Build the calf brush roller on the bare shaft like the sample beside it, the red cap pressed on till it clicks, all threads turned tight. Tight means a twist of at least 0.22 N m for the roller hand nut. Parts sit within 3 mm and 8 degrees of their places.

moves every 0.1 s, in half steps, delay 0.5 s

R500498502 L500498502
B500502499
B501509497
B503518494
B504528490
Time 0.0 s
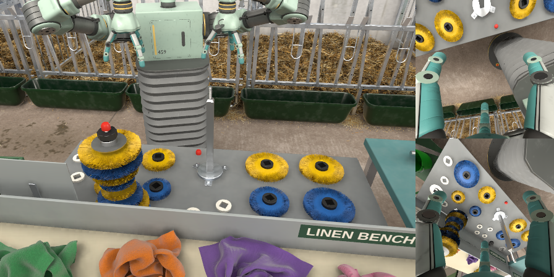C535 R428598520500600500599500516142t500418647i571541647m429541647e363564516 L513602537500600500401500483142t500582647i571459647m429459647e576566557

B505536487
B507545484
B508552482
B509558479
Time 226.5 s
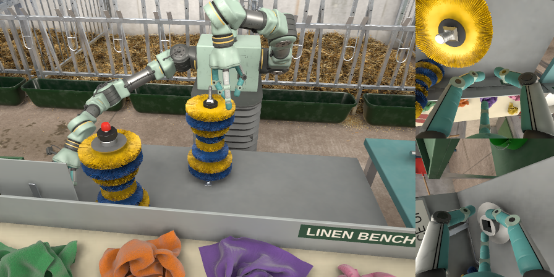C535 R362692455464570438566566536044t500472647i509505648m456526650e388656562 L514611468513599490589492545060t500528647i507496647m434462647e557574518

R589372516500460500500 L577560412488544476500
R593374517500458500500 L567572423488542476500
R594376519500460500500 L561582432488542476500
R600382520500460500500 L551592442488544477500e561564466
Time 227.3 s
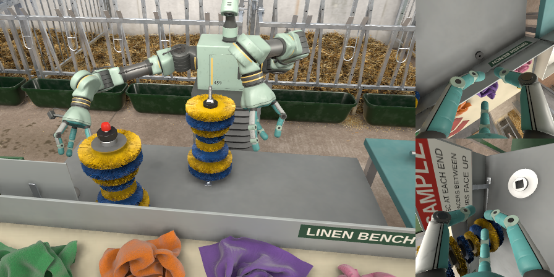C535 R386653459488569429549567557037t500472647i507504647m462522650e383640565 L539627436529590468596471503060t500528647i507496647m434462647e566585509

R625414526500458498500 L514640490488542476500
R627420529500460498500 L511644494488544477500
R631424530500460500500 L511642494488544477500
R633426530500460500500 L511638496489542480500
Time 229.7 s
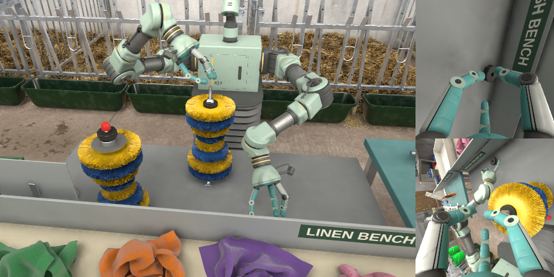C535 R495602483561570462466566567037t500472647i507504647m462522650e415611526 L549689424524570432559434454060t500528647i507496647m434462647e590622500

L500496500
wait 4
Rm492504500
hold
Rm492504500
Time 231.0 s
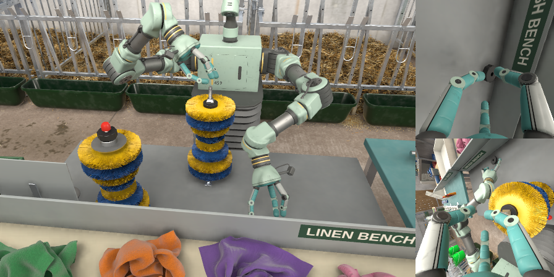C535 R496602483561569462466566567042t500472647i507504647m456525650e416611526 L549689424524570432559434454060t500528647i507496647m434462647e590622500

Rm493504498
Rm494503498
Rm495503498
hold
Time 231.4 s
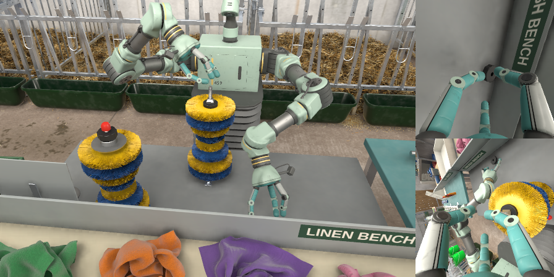C535 R496602483561569462466566567048t500472647i507504647m447530649e416611526 L549689424524570432559434454060t500528647i507496647m434462647e590622500

hold
R486500501500504500500
R465506500500510500500
R431512498500518500500
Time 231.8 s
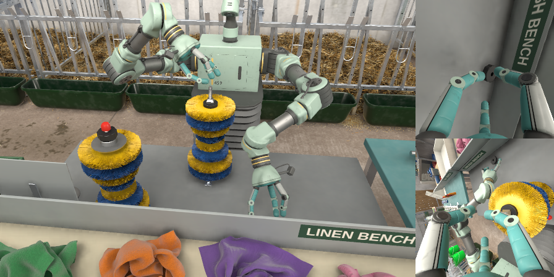C535 R496602483561569462466566567054t500472647i507504647m440535648e416611526 L549689424524570432559434454060t500528647i507496647m434462647e590622500

R403518497500526500500
R379524495500532500500
R365528494500536500500
R359530493500538500500
R359530491500540500500e431534569
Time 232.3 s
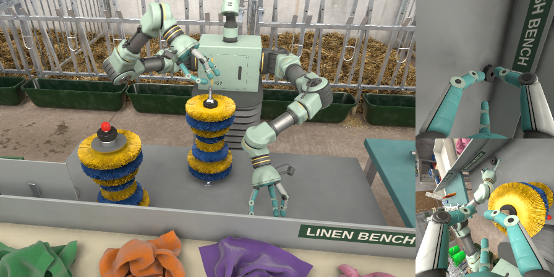C535 R494602483561569461467566567056t500472647i507504647m438536647e415611527 L549689424524570432559434454060t500528647i507496647m434462647e590622500

R359532491500540502500
R361538491502540500500
R363546492502542502500
R367554492500542500500
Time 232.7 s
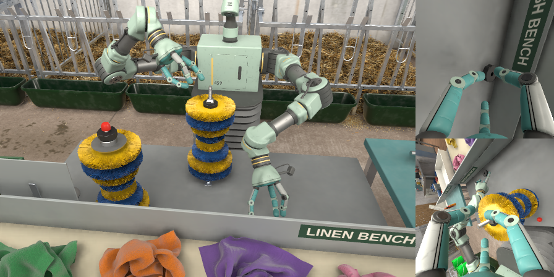C535 R477606482554569452478566571056t500472647i507504647m438536647e404615535 L549689424524570432559434454060t500528647i507496647m434462647e590622500

R373564494500542502500
R379574493500542500500
R385584494500542502500
R392592493500540502500
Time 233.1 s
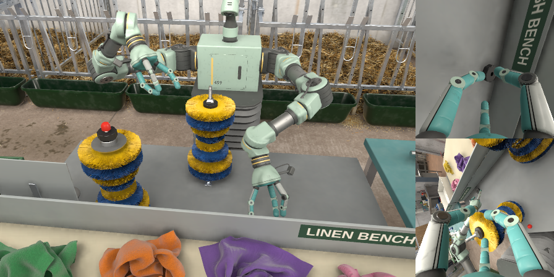C535 R455611479543569442494566574056t500472647i507504647m438536647e393620547 L549689424524570432559434454060t500528647i507496647m434462647e590622500

R397600494500540502500
R403604495500540500500
R407608496500540500500
R408610494500540500500
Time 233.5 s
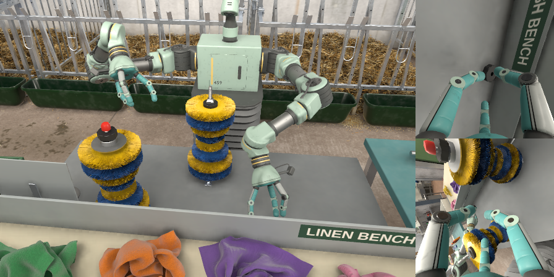C535 R433621478529569434510566574056t500472647i507504647m438536647e385626559 L549689424524570432559434454060t500528647i507496647m434462647e590622500

R408610494500540502500
R410610494500540502500
R410610494500540500500
R410612494500540500500
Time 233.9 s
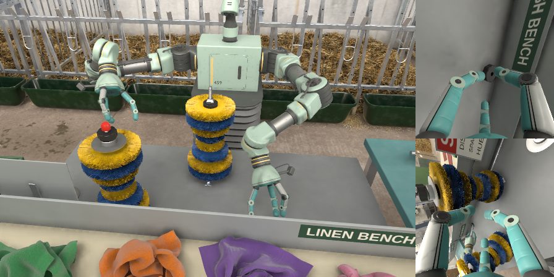C535 R416637476514569429526566570056t500472647i507504647m438536647e380633570 L549689424524570432559434454060t500528647i507496647m434462647e590622500

R408612494500540500500
R408612494500540502500
R412606494500538502500
R419600496500536502500
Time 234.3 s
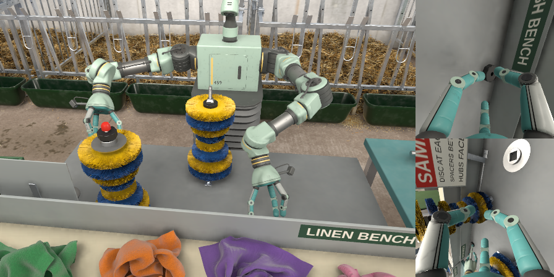C535 R401654475498569428541566563056t500472647i507504647m438536647e378638578 L549689424524570432559434454060t500528647i507496647m434462647e590622500

R434580496500528500500
R452560497500522500500
R472534499
R486516501
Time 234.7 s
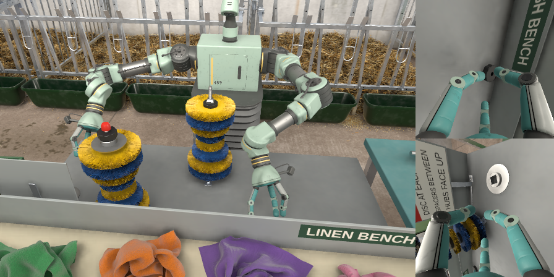C535 R386672473483570430553566553056t500472647i507504647m438536647e378643582 L549689424524570432559434454060t500528647i507496647m434462647e590622500

hold
hold
hold
hold
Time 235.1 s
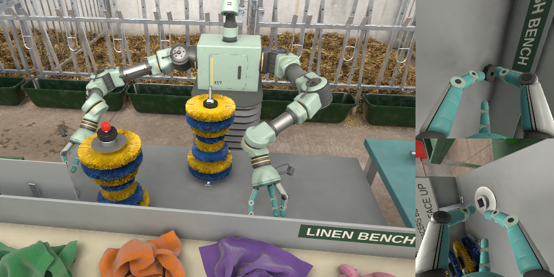C535 R374687472472570434562566543056t500472647i507504647m438536647e379649581 L549689424524570432559434454060t500528647i507496647m434462647e590622500

hold
R496500489
R487504473
R476512455498502498500
R467518443
R470524442
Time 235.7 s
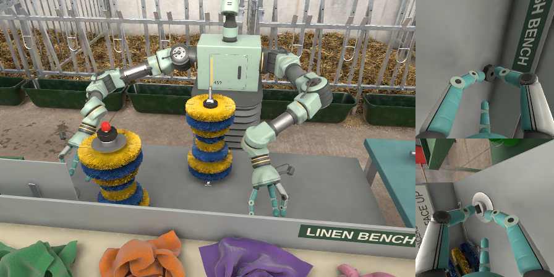C535 R372689472470570435563566541056t500472647i507504647m438536647e379650581 L549689424524570432559434454060t500528647i507496647m434462647e590622500

R473526448498500498500
R480526462
R486522475 L502496502
R492514486
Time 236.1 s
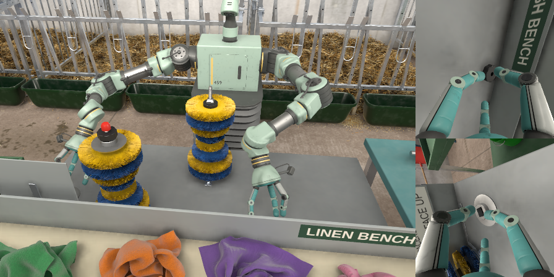C535 R369690468470570435563566541056t500472647i507504647m438536647e381652578 L549689424524570432559434454060t500528647i507496647m434462647e590622500

hold
hold
hold
hold
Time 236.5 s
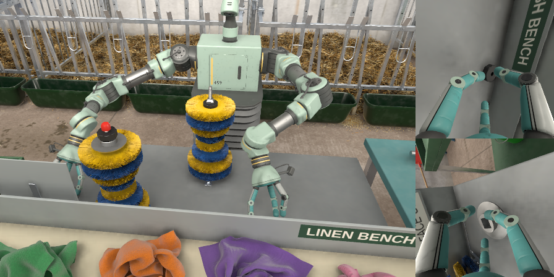C535 R365695460471570435564565541056t500472647i507504647m438536647e384656570 L549689424524570432559434454060t500528647i507496647m434462647e590622500

Rm507495502
hold
Rm507496502
Rm508496501
Rm508496501
Rm508496501
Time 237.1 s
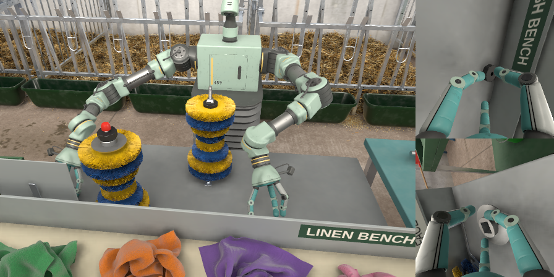C535 R364697458471570434564565541056t500472647i507504647m438536647e386657568 L549689424524570432559434454060t500528647i507496647m434462647e590622500

Rm508496501
Rm507496500
Rm507495500
Ri500501500m507495500
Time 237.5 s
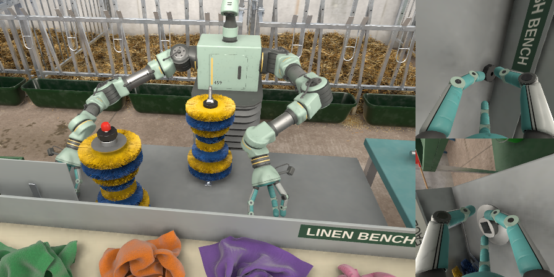C535 R364697458471570434564565541050t500472647i507504647m445531649e386657568 L549689424524570432559434454060t500528647i507496647m434462647e590622500

Ri499503499m507495500
Ri497504499m507495500
Ri496504499
Ri494503499
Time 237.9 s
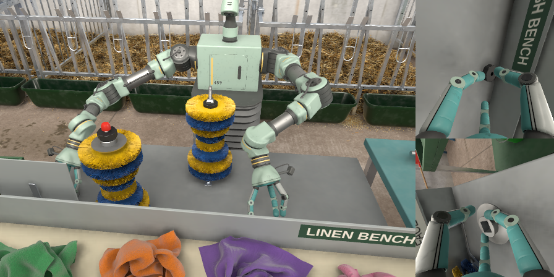C535 R364697458471570434564565541044t500472647i507503647m453527650e386657568 L549689424524570432559434454060t500528647i507496647m434462647e590622500

R504498503500500502500i493503499
R504502501501500504500
R504504501
hold
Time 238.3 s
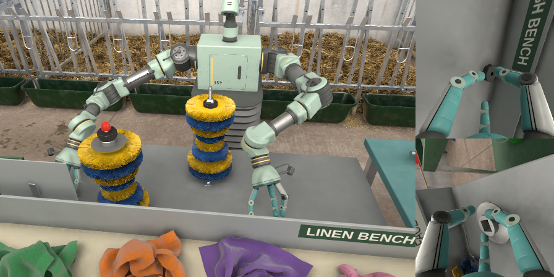C535 R364697458471570435564565541044t500472647i509503647m455526650e386657568 L549689424524570432559434454060t500528647i507496647m434462647e590622500

R502492502
R502476502
R506446503502498500500
R514412502500496502500
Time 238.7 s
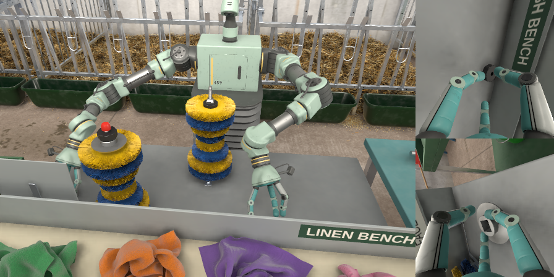C535 R364697458470569435564566541043t500472647i508503647m455525650e386657568 L549689424524570432559434454060t500528647i507496647m434462647e590622500

R531386508500490502500
R553374511500482500500
R570370517500476500500
R582368517500472500500
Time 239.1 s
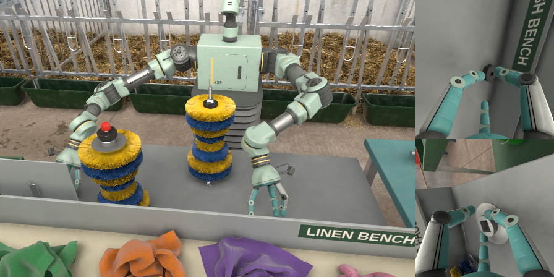C535 R364697458469570435563566541043t500472647i507503647m454525650e386657568 L549689424524570432559434454060t500528647i507496647m434462647e590622500

R586368519500470500500
R588370518500468500500
R586370519500468500500
R586370517500468500500
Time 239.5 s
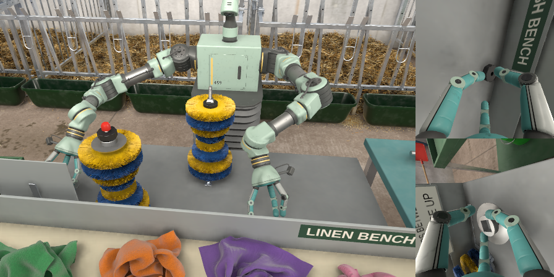C535 R367683459472570434561566544044t500472647i508505648m454525650e383651568 L549689424524570432559434454060t500528647i507496647m434462647e590622500

R586370517500470500500
R588370518500470498500
R590372518500470498500
R592374521500468500500
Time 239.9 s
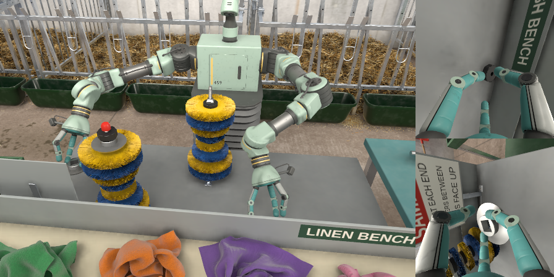C535 R380663461482570431553566553044t500472647i508505648m454525650e381643569 L549689424524570432559434454060t500528647i507496647m434462647e590622500

R598380520500468500500
R604386523498468500500
R614394522498468500500
R620404523498468500500
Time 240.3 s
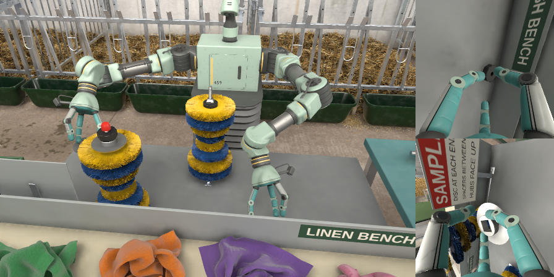C535 R394643464494570429544566561044t500472647i508505648m454525650e382635566 L549689424524570432559434454060t500528647i507496647m434462647e590622500

R628416525500468500500
R634428526500468500500
R639438527500468500500
R641448527500468500500
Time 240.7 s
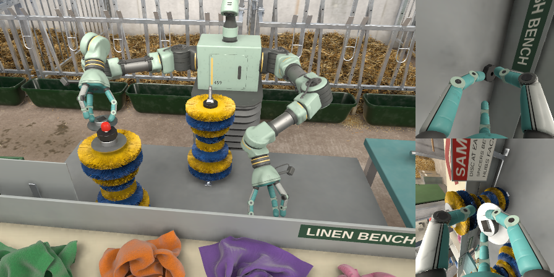C535 R409625467506570429533566567044t500472647i508505648m454525650e384626560 L549689424524570432559434454060t500528647i507496647m434462647e590622500

R643454530500468500500
R643460530500470500500
R643466530500470498500
R641474529500470498500
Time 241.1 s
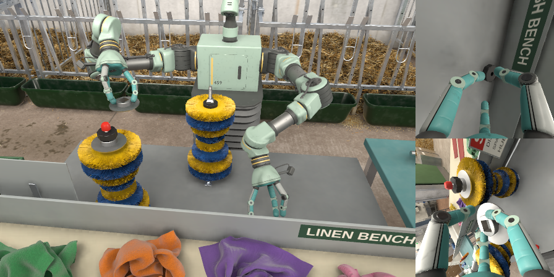C535 R428611470518570430521566572044t500472647i508505648m454525650e389618553 L549689424524570432559434454060t500528647i507496647m434462647e590622500

R639482531500472498500
R632490532500472500500
R629496531500474500500e565494443
R624500532500474500500e567502443
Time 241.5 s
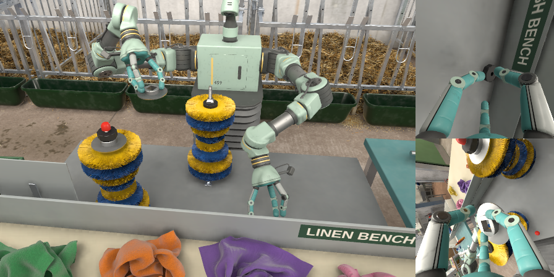C535 R450604474529570435508566574044t500472647i508505648m454525650e395612545 L549689424524570432559434454060t500528647i507496647m434462647e590622500

R611502528500476500500
R591504524500480500500
R564502518500486498500
hold
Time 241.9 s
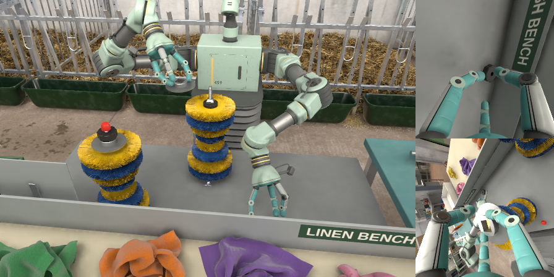C535 R472601479539570440497566575044t500472647i508505648m454525650e404609536 L549689424524570432559434454060t500528647i507496647m434462647e590622500

hold
hold
hold
R502500502498496502500
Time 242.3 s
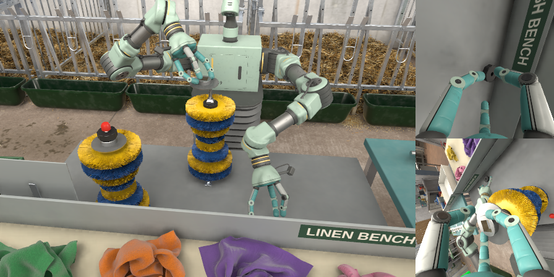C535 R490602483547570446487566574044t500472647i508505648m454525650e414608528 L549689423524570432559434454060t500528647i507496647m434462647e590622500

R502504502495494503500
R500518502495490505500
R498532500495488505500
R498552500
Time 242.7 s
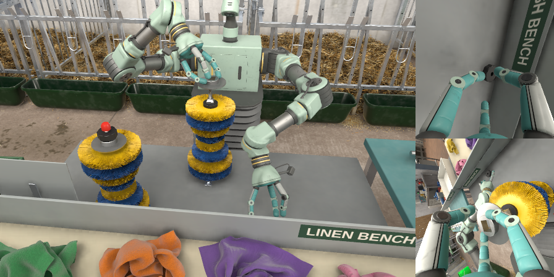C535 R495602484549570447485566574044t500472647i508505648m454525650e416609526 L549689424524570432559434454060t500528647i507496647m434462647e590622500

R500566500
R500566502
R501558504
R501542504
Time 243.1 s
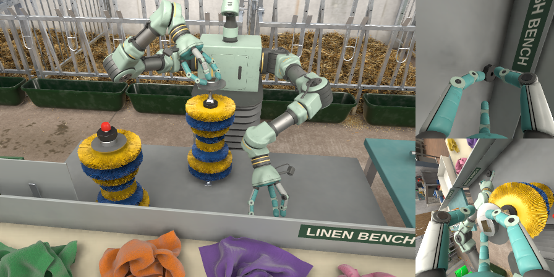C535 R495604484550569448482567572044t500472647i508505648m454525650e416609526 L549689424524570432559434454060t500528647i507496647m434462647e590622500

R501530504
R500516502
hold
R502502502
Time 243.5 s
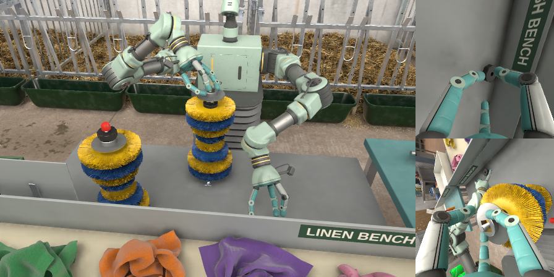C535 R495614484550569449479568570044t500472647i508505648m454525650e414617526 L549689423524570432559434454060t500528647i507496647m434462647e590622500

hold
hold
Ri498498498m492504499
hold
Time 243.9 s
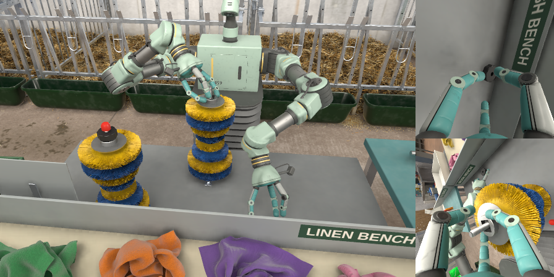C535 R494619484550569449479568570044t500472647i508505648m454525650e412621527 L549689424524570432559434454060t500528647i507496647m434462647e590622500

Ri498497498m492504499
Ri497497498m494504500
Rm497502500
Ri496500498m498502500
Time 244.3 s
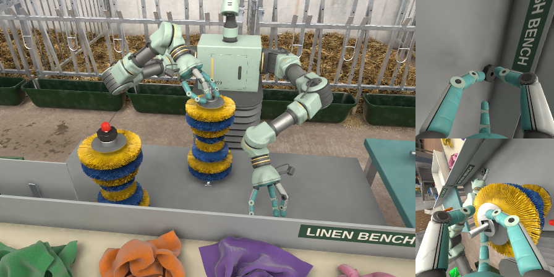C535 R494619484550569449479568570044t500472647i508505648m454525650e412622527 L549689424524570432559434454060t500528647i507496647m434462647e590622500

Ri497503499m498501500
Ri498505501
Ri500507502
Ri501507502m498501500
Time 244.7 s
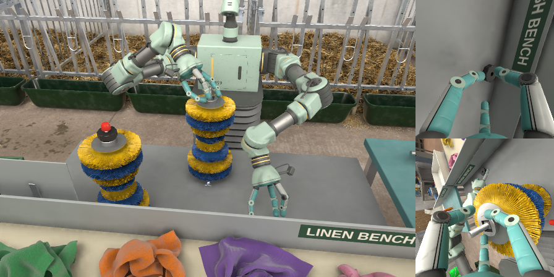C535 R494619484550569449479568570050t500472647i507502646m445530649e412622527 L549689424524570432559434454060t500528647i507496647m434462647e590622500

Ri502508503
Ri504508503m498501500
Ri504508503m498501500
Ri504508503
Rm498501500 L503500494
Ri498500499m498501500 L509504483498502502500
R502498502498500500500i495495497m498501500 L516512466
Ri494494497 L525520450497502504500
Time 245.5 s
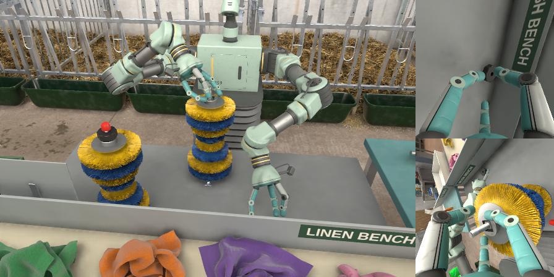C535 R494619484551569448479568570053t500472647i507504647m441532649e412622527 L549689424524570432559434454060t500528647i507496647m434462647e590622500

L529524442497500506500
R502496502i496497498 L526528444
L522528455
Ri497498498 L516528468
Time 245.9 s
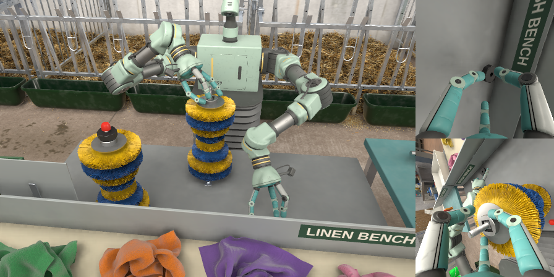C535 R494619484550569449479568570059t500472647i510509649m439534649e412622527 L549689422524569432559434454060t500528647i507496647m434462647e590622500

Ri496498498 L510520479
Ri496498498
hold
hold
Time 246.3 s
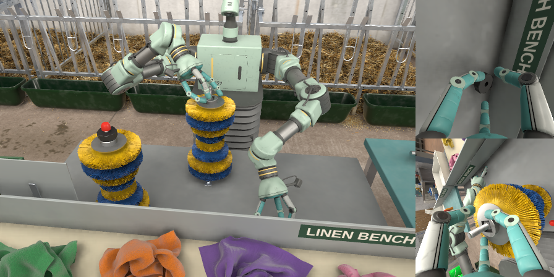C535 R494619484551569448479568570056t500472647i508504647m438534649e412622527 L553694413522569431561435454060t500528647i507496647m434462647e590628499

hold
Lm502501500
Lm508504502
hold
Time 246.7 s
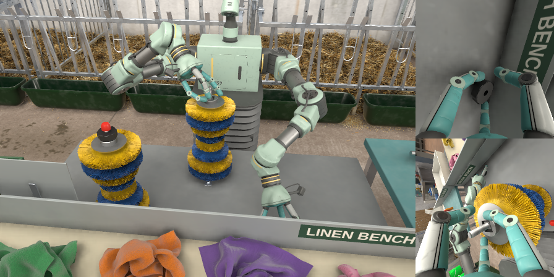C535 R494619484551569448479568570054t500472647i505501645m438534649e412622527 L555697409522569431561435454060t500528647i507496647m434462647e588633499

Lm508504502
Lm507505502
Lm507505502
Lm507505501
Lm508504501
Lm508504501
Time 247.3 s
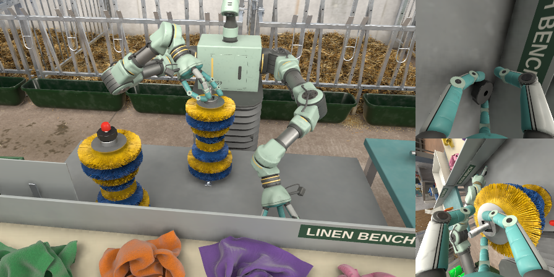C535 R494619484551569448479568570053t500472647i504500645m438534649e412622527 L555697409522569431561435455055t500528647i507496647m440465648e588633499

Lm508504501
Li497499499m508504501
Li495498498m508504500
Li493497497
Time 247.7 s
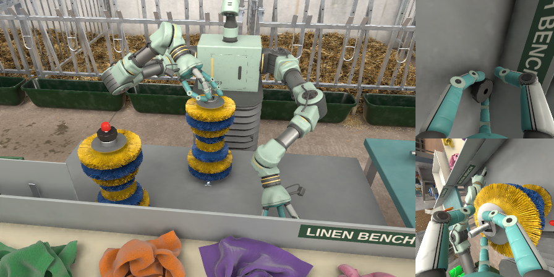C535 R494619484551569448479568570053t500472647i504500645m438534649e412622527 L555697409522569431561435455049t500528647i507496647m447470650e588633499

Li492498497
R497496508 Li491498497
R487492518 L500498502500500498500
R471480535 L500498502503500496500
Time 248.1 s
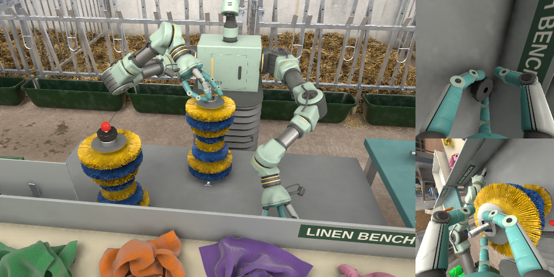C535 R494619484551569448479568570053t500472647i504500645m438534649e412622527 L555697409522569431561435455047t500528647i509497647m451472651e588633499

R454466555
R433450565m500501499 L499488504
R415442566m498502499 L499472504501500496500
R398440557m498502498 L497444508501502496500
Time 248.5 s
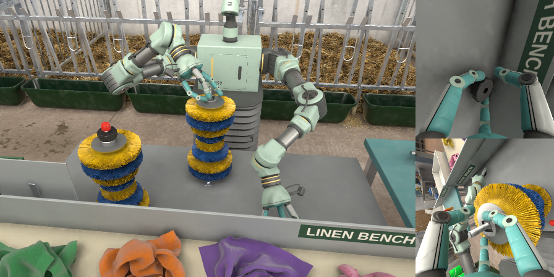C535 R494619484551569448479568570053t500472647i504500645m438534649e412622527 L555697409522569431561435455047t500528647i508496647m450471650e588633499

R387444543m498502498 L493414515500506498500
R377448531e436492576 L485392530500516500500e535424508
R372452524m500501499e439494579 L475382550500528500500
R375454518e448492574 L466380567500538500500
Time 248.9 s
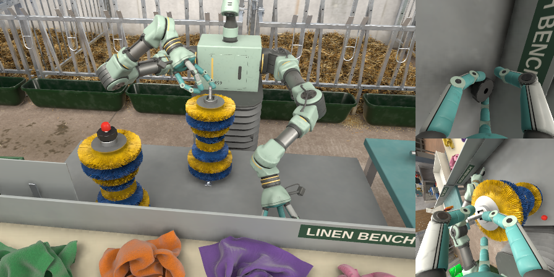C535 R487614492551569448479568570052t500472647i503501645m438534649e407620531 L555697409523570432560435454047t500528647i507497646m449471650e587633499

R381456517m501500500e455492569 L460380578500544500500
R398462514 L455380583500546500500
R419470512 L455380583500548500500
R446480509 L455380583500548500500
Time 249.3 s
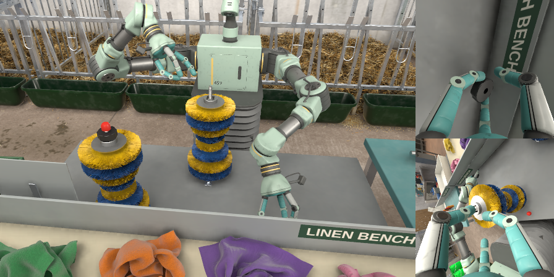C535 R469606498551569448479568570054t500472647i503501645m436536647e396616543 L553685412521569431557434451047t500528647i507497646m450471650e589625499

R471488505 L455382583502548500500
L455380583502548500500
L455380583502548500500e536440537
L455380583500548500500e530442536
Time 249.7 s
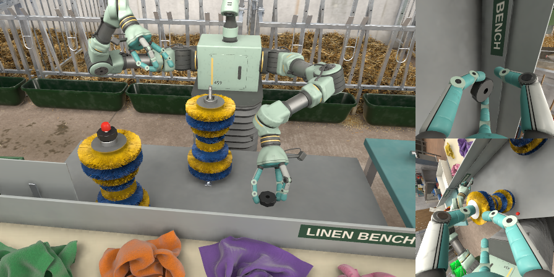C535 R451599500551569448479568570054t500472647i503501645m437537647e388615554 L546666423505569428544434440047t500528647i507497646m450471650e600611503

L453380583500548502500e524444535
L453382583500548502500
L453382583500548502500
L453380581500548500500
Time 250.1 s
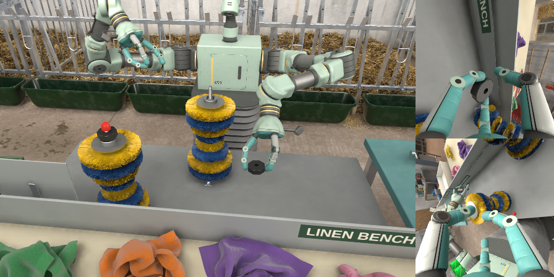C535 R445598501551569448479568570054t500472647i503501645m437537647e386614558 L538648436487569429527434430047t500528647i507497646m450471650e608601509

L453380581500548500500
L452384585500548500500
L448394588502548500500
L444412596502548500500
